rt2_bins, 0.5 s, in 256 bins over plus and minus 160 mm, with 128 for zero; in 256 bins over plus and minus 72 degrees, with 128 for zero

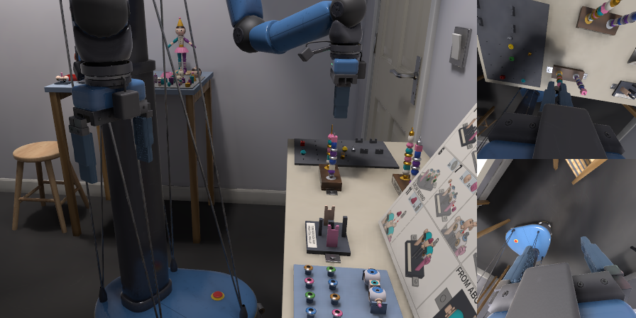R 373 -410 167, 0 0 -100, 0 -100 0, 94. L 497 117 156, 0 1 -100, 51 -86 0, 11. Base. Camera 887 -777 403, -57 74 -36, 80 61 -1

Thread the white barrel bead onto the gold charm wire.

0 128 128 128 128 128 128 0 121 114 128 128 128 127 255 128 128 128
